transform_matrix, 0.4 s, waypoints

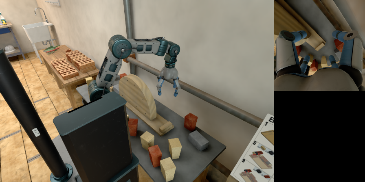R 13 -540 242, 2 4 -100, -100 3 -2, 110, tips 0 -64 157, 65 0 157, 0 65 157, -65 0 157. Base. Camera -572 113 821, 68 -48 -56, -61 -79 -7
matrix: -0.027 -0.999 0.024 0.013 -0.999 0.028 0.038 -0.540 -0.039 -0.023 -0.999 0.242; gripper: 0.110; thumb: 0.000 -0.064 0.157; index: 0.065 0.000 0.157; middle: 0.000 0.065 0.157; ring: -0.065 0.000 0.157
base: 0.000 0.000 0.000

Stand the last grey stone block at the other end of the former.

matrix: -0.493 -0.869 0.022 -0.121 -0.869 0.494 0.019 -0.527 -0.028 -0.009 -1.000 0.193
